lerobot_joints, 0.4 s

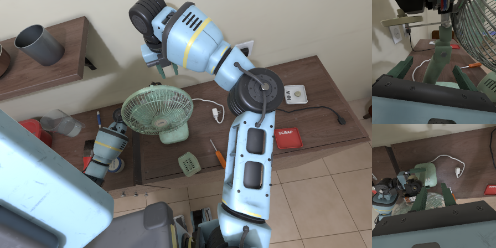R joints 124 33 -81 71 96 -106 -139, 586 -233 330, 1 3 -100, -1 -100 -3, 36. L joints 72 -6 -43 51 -73 61 -95, 556 -175 144, -10 -99 -14, -97 12 -23, 100. Torso joints 443. Base. Camera 170 -266 786, 42 6 -91, -26 -95 -18
{"right_j1.pos": 124.1, "right_j2.pos": 32.5, "right_j3.pos": -81.0, "right_j4.pos": 71.3, "right_j5.pos": 95.8, "right_j6.pos": -105.9, "right_j7.pos": -139.1, "right_grip.pos": 33, "left_j1.pos": 71.9, "left_j2.pos": -5.6, "left_j3.pos": -42.6, "left_j4.pos": 50.7, "left_j5.pos": -72.9, "left_j6.pos": 60.6, "left_j7.pos": -95.0, "left_grip.pos": 91, "t1.pos": 442.5, "forward.pos": 0.0, "left.pos": 0.0, "turn_left.pos": 0.0}

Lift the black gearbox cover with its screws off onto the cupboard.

{"right_j1.pos": 126.9, "right_j2.pos": 21.4, "right_j3.pos": -89.6, "right_j4.pos": 59.3, "right_j5.pos": 103.7, "right_j6.pos": -106.7, "right_j7.pos": -138.9, "right_grip.pos": 33, "left_j1.pos": 71.9, "left_j2.pos": -5.7, "left_j3.pos": -42.5, "left_j4.pos": 50.2, "left_j5.pos": -72.8, "left_j6.pos": 60.7, "left_j7.pos": -95.3, "left_grip.pos": 91, "t1.pos": 443.1, "forward.pos": 0.1, "left.pos": 0.0, "turn_left.pos": 0.0}
